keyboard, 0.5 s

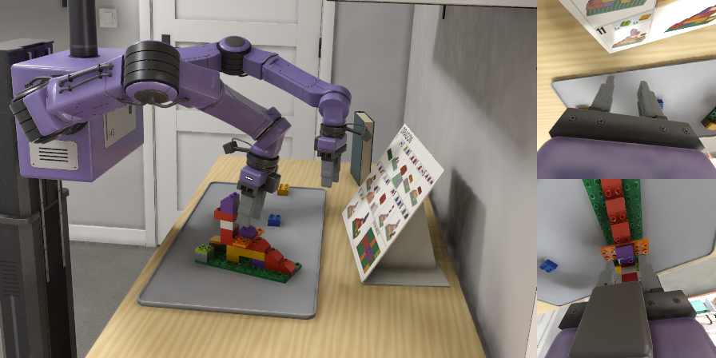R -27 531 1370, -18 98 9, -42 0 -91, 42. L 181 543 1688, 0 100 0, -43 0 -90, 42. Base. Camera 655, 1 31 95, 100 -3 0

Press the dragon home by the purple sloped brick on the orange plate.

R> a1 f22 w2
